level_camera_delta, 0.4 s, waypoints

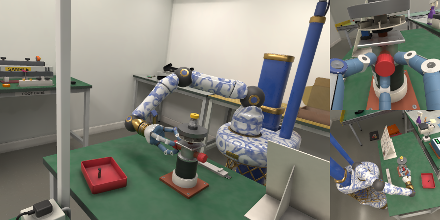R 80 345 777, 72 0 -69, -55 61 -57, 32, tips 0 -23 147, 21 12 147, -21 12 147. Base. Camera 1225, 3 27 96, 99 -12 0

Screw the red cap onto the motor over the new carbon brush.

R500500501502500498479t500507498i491495497m509495498 B500500500
